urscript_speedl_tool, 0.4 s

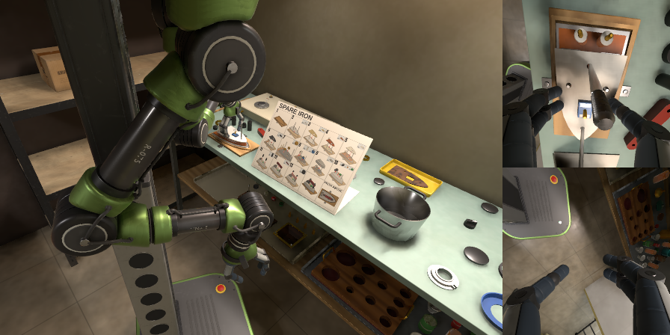R 31 734 513, 29 95 11, 89 -31 33, 49, tips 0 -34 146, 12 32 147, -12 32 147. L -57 717 1285, 3 100 -3, 72 0 69, 63, tips 0 39 145, 12 -43 146, -12 -41 147. Base. Camera 775, 3 59 81, 100 -4 0

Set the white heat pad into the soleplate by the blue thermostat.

speedl(in_tool([0.000, 0.000, 0.000, 0.00, 0.00, 0.00]), a=5) # right
rq_move(155) # right
set_thumb([0.000, 0.000, 0.000]) # right
set_index([0.000, 0.000, 0.000]) # right
set_middle([0.000, 0.000, 0.000]) # right
speedl(in_tool([0.000, 0.000, 0.026, 0.00, 0.00, 0.00]), a=5) # left
rq_move(156) # left
set_thumb([0.000, 0.000, 0.000]) # left
set_index([0.000, 0.000, 0.000]) # left
set_middle([0.000, 0.000, 0.000]) # left
set_base([0.000, 0.000, 0.000])
